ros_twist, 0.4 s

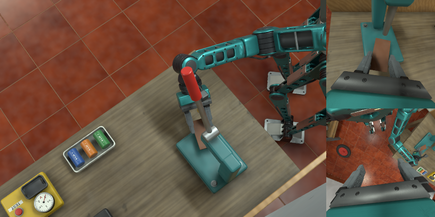R 283 27 553, 0 0 -100, 0 100 0, 94. L 437 447 70, -32 67 -67, 90 43 0, 49. Camera 429 850 1379, 10 -32 -94, -99 -14 -5

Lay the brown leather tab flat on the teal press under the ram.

right_twist: {linear: {x: 0.000, y: 0.000, z: 0.000}, angular: {x: 0.00, y: 0.00, z: 0.00}}
right_gripper: {position: 0.094}
left_twist: {linear: {x: -0.041, y: 0.089, z: -0.023}, angular: {x: 0.00, y: 0.00, z: 0.00}}
left_gripper: {position: 0.037}
